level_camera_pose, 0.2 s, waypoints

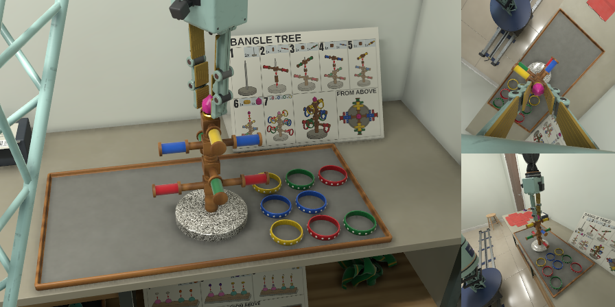R -34 532 944, 0 100 0, -68 0 74, 39. Camera 1642, 1 57 82, 100 -1 0
R491633486500600500432500574039

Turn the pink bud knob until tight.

R491633486500600500433500574020
